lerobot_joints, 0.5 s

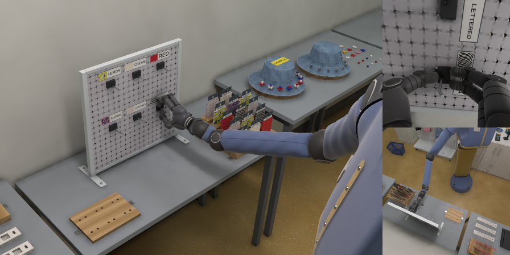R joints 12 43 -14 66 23 -6 47, 911 -837 976, 89 -45 -3, 3 -1 100, 21, tips 0 -26 157, 15 17 158, -15 17 158. Torso joints 914. Base. Camera 221 834 2076, 26 -79 -56, -94 -34 5
{"j1.pos": 11.9, "j2.pos": 42.7, "j3.pos": -14.0, "j4.pos": 66.2, "j5.pos": 22.9, "j6.pos": -5.6, "j7.pos": 46.9, "grip.pos": 14, "thumb_x.pos": 0.0, "thumb_y.pos": -26.5, "thumb_z.pos": 157.1, "index_x.pos": 15.2, "index_y.pos": 17.1, "index_z.pos": 158.3, "middle_x.pos": -15.2, "middle_y.pos": 17.1, "middle_z.pos": 158.4, "t1.pos": 914.4, "forward.pos": 0.0, "left.pos": 0.0, "turn_left.pos": 0.0}

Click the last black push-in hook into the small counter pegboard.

{"j1.pos": 10.6, "j2.pos": 43.4, "j3.pos": -14.3, "j4.pos": 68.1, "j5.pos": 24.1, "j6.pos": -6.5, "j7.pos": 47.3, "grip.pos": 3, "thumb_x.pos": 0.0, "thumb_y.pos": -14.9, "thumb_z.pos": 153.5, "index_x.pos": 15.2, "index_y.pos": 8.4, "index_z.pos": 156.7, "middle_x.pos": -15.2, "middle_y.pos": 9.5, "middle_z.pos": 157.5, "t1.pos": 914.5, "forward.pos": 0.7, "left.pos": -0.4, "turn_left.pos": 0.1}
